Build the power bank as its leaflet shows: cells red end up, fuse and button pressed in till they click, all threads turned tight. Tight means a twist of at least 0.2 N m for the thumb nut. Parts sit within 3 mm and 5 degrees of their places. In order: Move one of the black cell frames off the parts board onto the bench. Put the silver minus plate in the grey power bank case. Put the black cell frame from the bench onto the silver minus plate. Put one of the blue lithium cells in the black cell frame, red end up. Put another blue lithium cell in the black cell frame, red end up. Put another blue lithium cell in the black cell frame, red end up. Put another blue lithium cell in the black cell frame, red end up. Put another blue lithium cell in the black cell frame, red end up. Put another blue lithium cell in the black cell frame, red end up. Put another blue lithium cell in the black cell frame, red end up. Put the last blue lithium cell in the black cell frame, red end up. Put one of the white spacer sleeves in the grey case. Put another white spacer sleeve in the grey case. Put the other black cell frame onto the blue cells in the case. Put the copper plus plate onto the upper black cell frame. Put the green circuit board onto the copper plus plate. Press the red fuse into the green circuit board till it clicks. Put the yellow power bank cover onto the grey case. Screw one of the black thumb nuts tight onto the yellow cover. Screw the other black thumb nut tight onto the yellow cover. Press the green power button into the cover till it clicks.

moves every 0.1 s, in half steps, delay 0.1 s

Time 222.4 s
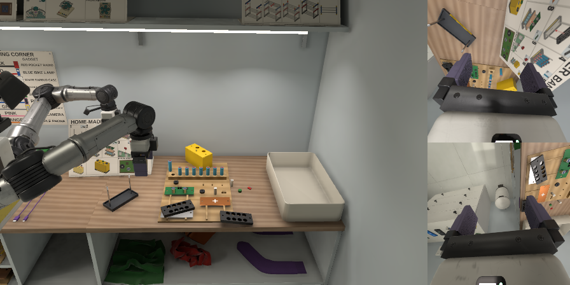C528 R447645472500600500500500600094e392614412 L384672592500600500500500600094e306637613

hold
B502500499
B507500495
B513500489
B521501484
B528501479
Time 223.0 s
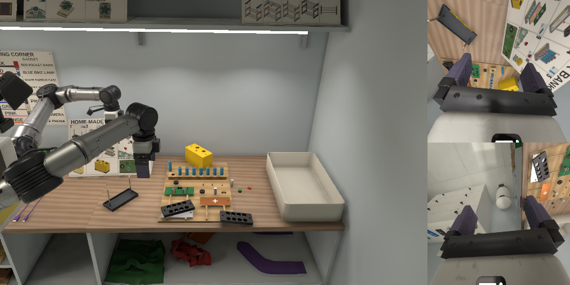C528 R451645468500600500503500600094e396614410 L392672590500600500503500600094e315637613

B534501474
B540502469
B547504465
B552506461
B557507457
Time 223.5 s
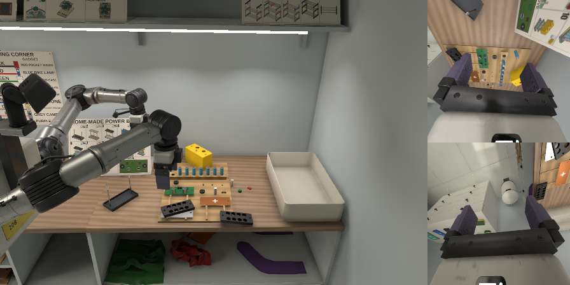C528 R473645451500600500514500599094e411614400 L428672580500600500514500599094e354637611

B562509454
B565513452
B568516449
B570518448
B571522447
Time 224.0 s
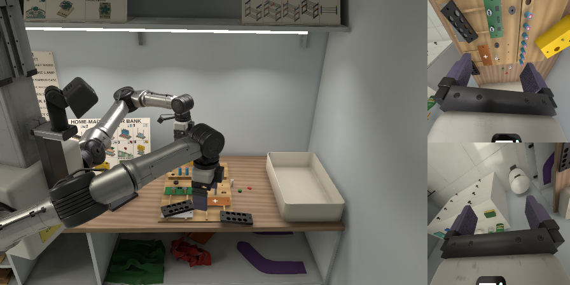C528 R504645426500600500532500595094e434614387 L483672561500600500532500595094e415637605

B570525446
B569527446
B567530446
B564532448
B561533450
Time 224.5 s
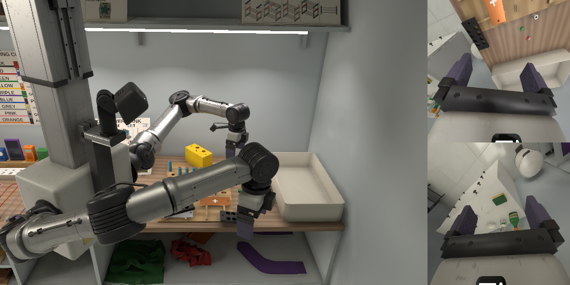C528 R533645400500600500550500587094e456614376 L538672536500600500549500587094e480637593

B557533452
B552533454
B547532458
B542531461
B536529465
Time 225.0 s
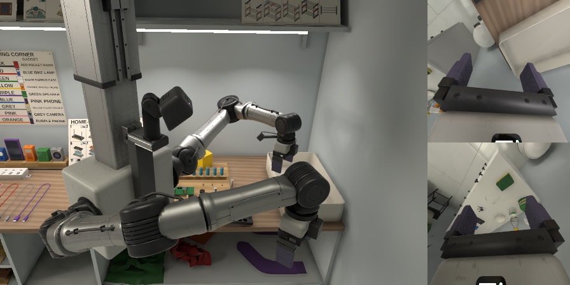C528 R552645381500600500563500578094e472614369 L580672514500600500563500578094e532637579

B530526469
B525522475
B520517480
B514513485
B509509490
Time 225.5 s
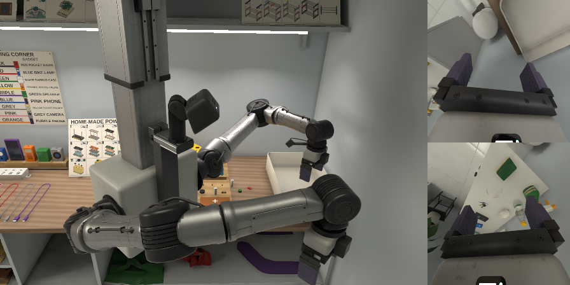C528 R561645371500600500570500572094e480614366 L600672501500600500569500572094e558637570

B504505495
hold
hold
hold
hold
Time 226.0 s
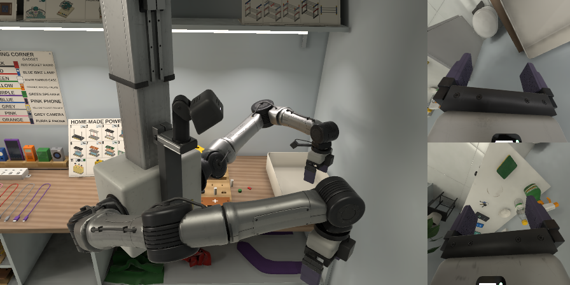C528 R561645370500600500570500571094e481614366 L601672500500600500570500571094e560637570

hold
hold
hold
hold
L500502500
L498506501504502498500e499492498
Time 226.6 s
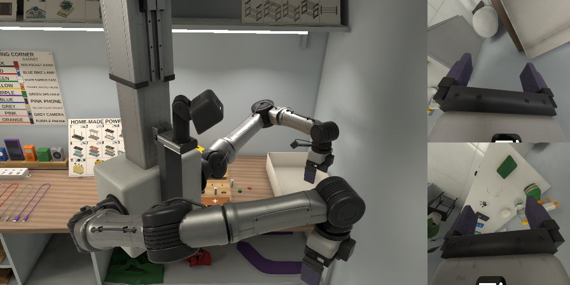C528 R561645370500600500570500571094e481614366 L601672500500600500570500571094e560637570

L496512502508504498500e497480495
L494518501513508498500e496472493
L492524502516510496500e496464488
L489530501520514494500e497456481
L487534500522518495500e500448473
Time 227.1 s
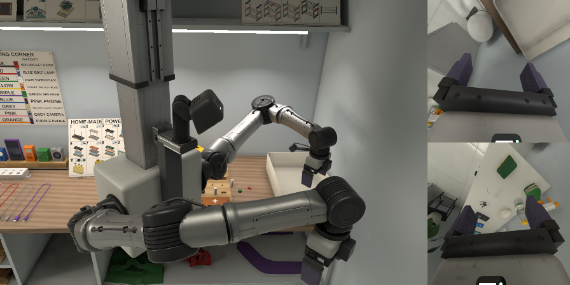C528 R561645370500600500570500571094e481614366 L600677501504599512575489565094e559629567

L483538502524522499500e501444468
L482540500524526499500e506442459
L479542498525528501500e509446453
L475542495526530502500e515450445
L474540493522528504500e516458444
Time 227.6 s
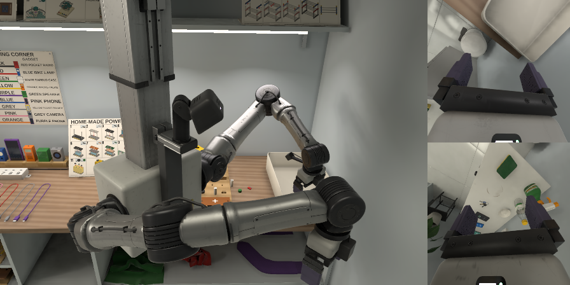C528 R561645370500600500570500571094e481614366 L594688500509594533588477541094e561615556

L477538494519528506500e517464446
L478534496517524507500e517472449
L480528497514520506500e514480457
L485520497509514504500e511488469
L490512498504508503500e505492484
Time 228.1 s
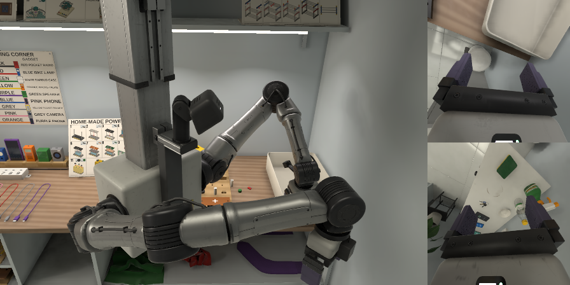C528 R561645370500600500570500571094e481614366 L589696499513589544595477519094e565608543

R501500502 L496506500501504502500
hold
hold
hold
R500498500 L500498500
R500494500 L500492500
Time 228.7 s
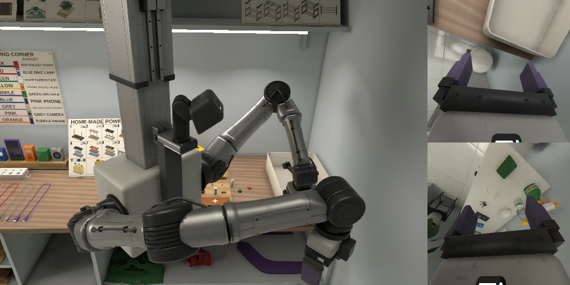C528 R561645370500600500570500571094e481614366 L588697499513589544596477518094e566608543

R500486500e500486500 L500486500e501486497
R500478500e499474498 L500478500e504476498
R500470500e499466498 L502470499e504468498
R500466500e499464498 L500464500e502464499
R500456500e500458500 L500456500e500456500
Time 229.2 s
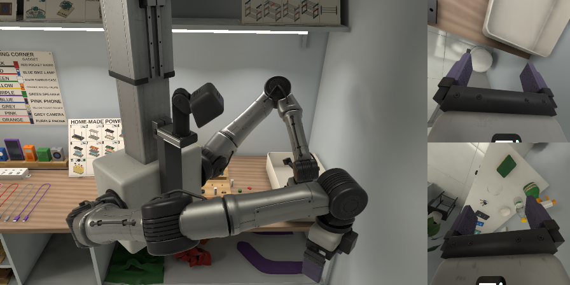C528 R561638370500600500570500571094e481608366 L588690499513589544596477518094e566602543

R500448500e501454502 L500450500e498452501
R500444500e501452506 L500444500e494450501
R500450500e500456504 L500450500e496454502
R500456500e500458500 L500456500e500458500
R500458500e500458500 L500458500e502458499
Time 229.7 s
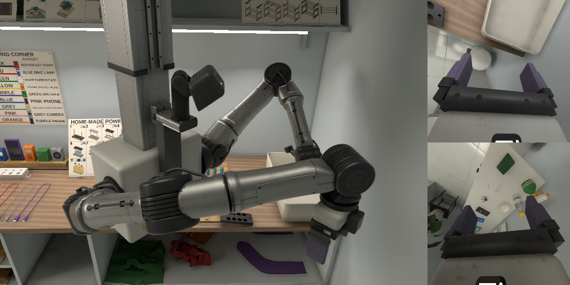C528 R561625370500600500570500571094e481596367 L588677499513589544596477518094e565589543

R500454500e500456500 L500454500e500456500
R500454500e500456500 L500454500e500456500
R500460500e500456500 L500458500e502458499
R500458500e500456500 L500458500e502458499
R500454500e500456500 L500456500e500456500
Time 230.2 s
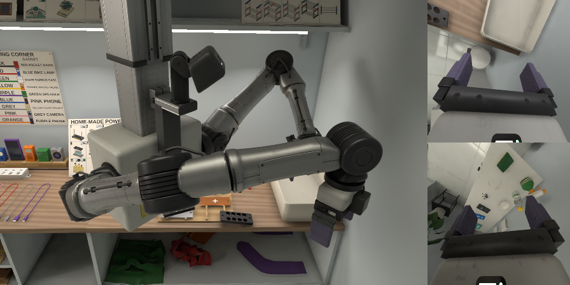C528 R561614370500600500570500571094e481584367 L588666499513589544596477518094e565578543

R500456500e500456500 L500456500e500456500
R500460500e500458500 L500460500e501458497
R500460500e500458500 L500460500e502458499
R500456500e500456500 L500456500e500456500
R500458500e500456500 L500456500e500456500
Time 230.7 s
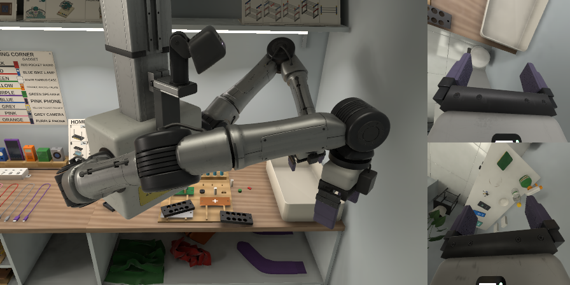C528 R561602370500600500570500571094e481573367 L588654499513589544596477518094e565566543

R500456500e500456500 L500456500e500456500
R500456500e500458500 L500458500e502458499
R500456500e500458500 L500456500e500458500
R500460500e500458500 L500458500e500458500
R500458500e500458500 L501458502e500458500
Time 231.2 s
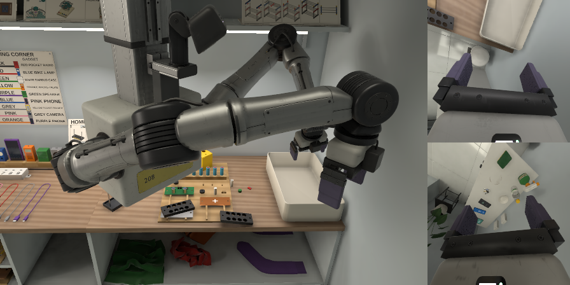C528 R561591370500600500570500571094e481561367 L588643499513589544596477518094e565555543

R500456500e500456500 L501458502e500456500
R500456500e500456500 L500456500e500456500
R500458500e500456500 L499456498e502456499
R500456500e500456500 L500456500e502456499
R500456500e500456500 L500458500e502456499
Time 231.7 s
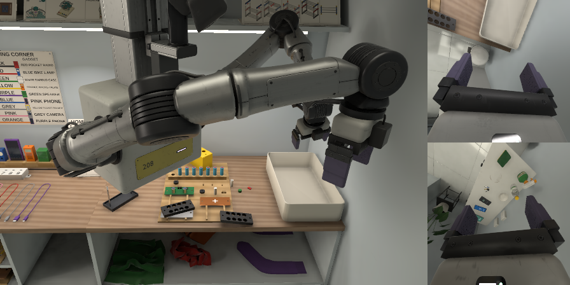C528 R561580370500600500570500571094e481550367 L588631499513589544596477518094e565543543

R500454500e500456500 L500456500e500456500
R500456500e500456500 L500456500e500456500
R500454500e500456500 L500454500e500454500
R500458500e500456500 L500456500e502456499
R500462500e499456498 L500462500e504458498
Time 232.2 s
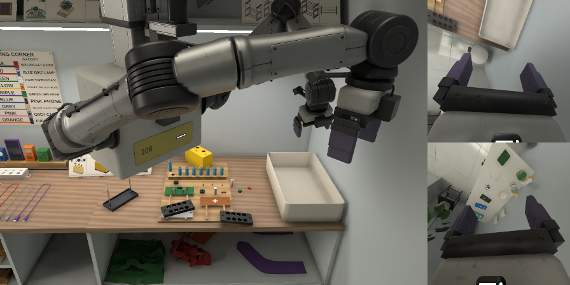C528 R561568370500600500570500571094e481538367 L588620499513589544596477518094e565532543

R500468500e497460495 L500470500e507462496
R500478500e498472496 L500478500e505472497
R500486500e499484498 L500484500e502484499
hold
hold
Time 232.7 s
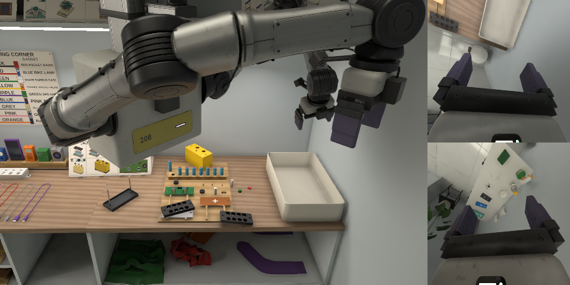C528 R561563370500600500570500571094e481532366 L588615499513589544596477518094e566526543

hold
hold
R500498500 L501502502
L505508504502502499500
L509516509504502498500
L512522514503502496500
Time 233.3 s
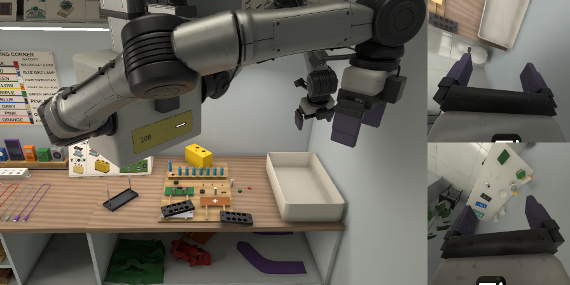C528 R561562370500600500570500571094e481532366 L589616500514588545596477517094e567526542

L514528518503504496500
L516536523504506495500
L520544526506506495500
L521550532506508495500
L519556537506510495500
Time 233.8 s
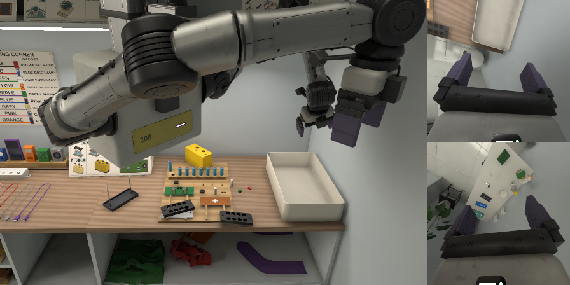C528 R561562370500600500570500571094e481532366 L594627506520585548595472511094e570532542

L516560541506512495500
L514566545507514496500
L512572550509516495500
L506576555509518495500
L498580557508522498500
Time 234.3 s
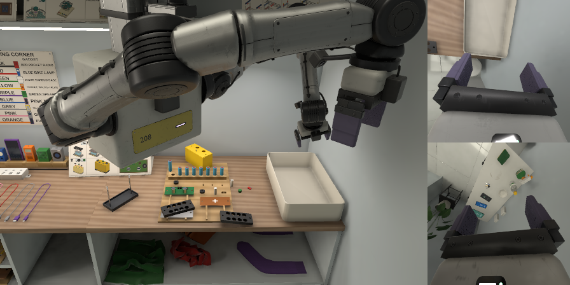C528 R561562370500600500570500571094e481532366 L598645519529581551595468496094e575543545

L491582561507524501500
L482584565507526501500e511552517
L472584568506528504500e509552513
L459586568505530506500e506554520
L448584569505530509500e501558524
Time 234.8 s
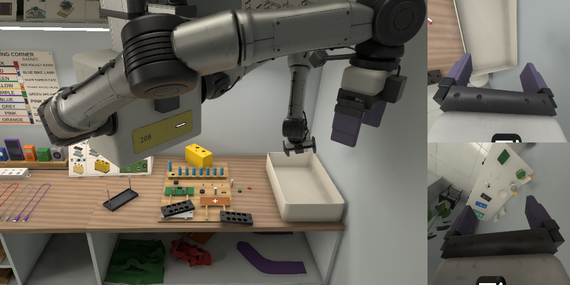C528 R561562370500600500570500571094e481532366 L592667536539579547591472471094e578557550

L435580571504532512500e498554526
L424574570501534515500e493552526
L410570571500532518500e491550527
L401562571496530518500
L395554567493528517500
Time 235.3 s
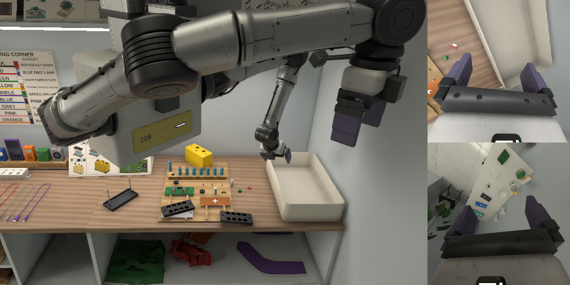C528 R561562370500600500570500571094e481532366 L571686555540584536582484446094e576571557

L390546565490524516500
L388538562489520517500
L387528560484516517500
L385520557481510516500
L382512556480504514500
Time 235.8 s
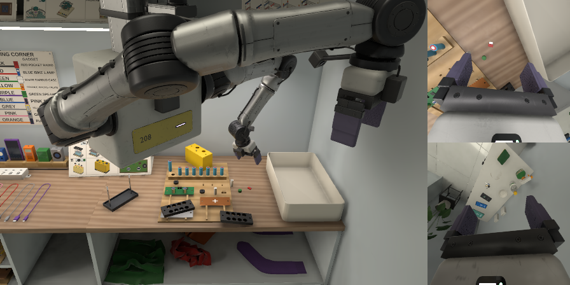C528 R561562370500600500570500571094e481532366 L541696571532593518574487434094e568582567

L382506554479500515500
L380498555477492516500
L382490558479484515500
L387484560481476516500
L400480560484472517500
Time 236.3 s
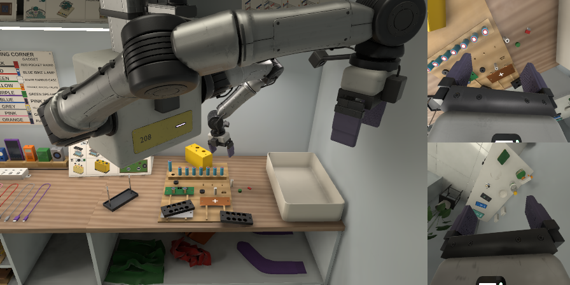C528 R561562370500600500570500571094e481532366 L511694586518598502582486445094e557589575

L417478558488468515500e472518516
L435480553493466513500
L448482547496468509500
L455480548498468510500
L462482544498470510500e488510506
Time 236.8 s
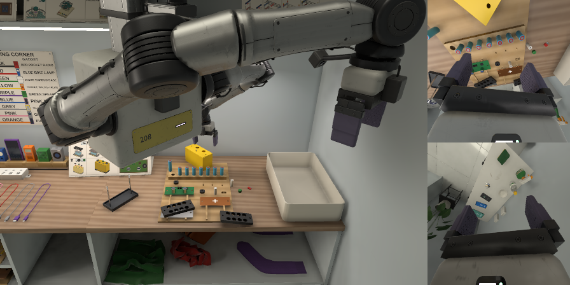C528 R561562370500600500570500571094e481532366 L493689600507600499596493472094e551593579

L471486540499472507500e489510505
L477488534500474504500e489508505
L480486531500478504500e493506504
L484488526500482504500e496510500
L486492521502484504500
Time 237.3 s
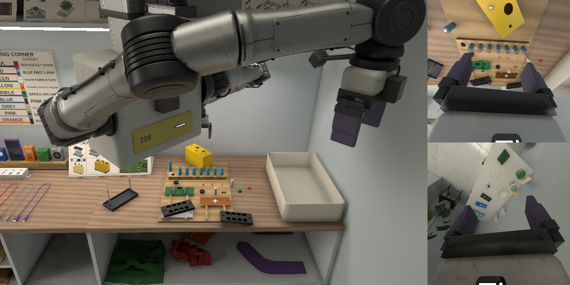C528 R561562370500600500570500571094e481532366 L487685609502600499600498493094e549595580

L489492519502486504500
L491494514501490502500
L494494510501492502500
hold
hold
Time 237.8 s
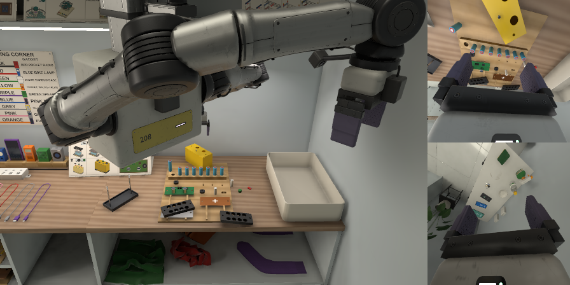C528 R561562370500600500570500571094e481532366 L485684612500600500600500502094e548596581

hold
L496504484500506500477
L492510463500514500500
L487518439500524500500
L484522421500532500500
